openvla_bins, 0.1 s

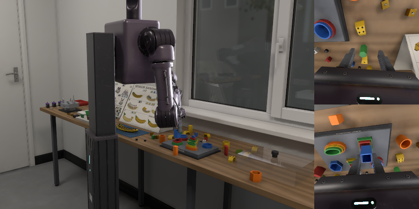R 109 135 1672, 13 95 30, -65 -15 74, 27. L 102 109 1868, 14 95 28, -58 -15 80, 57. Base. Camera 556, 1 -98 -19

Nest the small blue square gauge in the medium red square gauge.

128 128 128 128 128 128 0 128 128 128 128 128 128 133 128 128 128
